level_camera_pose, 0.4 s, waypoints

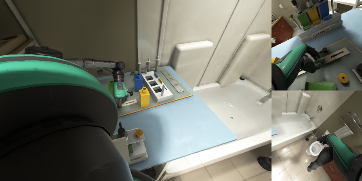R 584 46 -138, 0 100 0, 76 0 65, 96, tips 15 -12 123, 21 106 124, 4 106 125, -13 107 122, -28 104 102. L -130 510 429, -23 97 -8, -35 0 94, 17, tips 15 -31 124, 24 -63 125, 6 -63 125, -10 -40 66, -21 -39 59. Base. Head 50 42. Camera 558, -2 69 73, 100 2 0
R646511215500600500576500565096t500500500i500500500m500500500r500500500l500500500 L467628357477597492465500594017t500500500i500500500m500500500r500500500l500500500 B500500500 E500500

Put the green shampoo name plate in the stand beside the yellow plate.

L468628357477597492465500594009t500496500i500505500m500504500l501500498 E499499
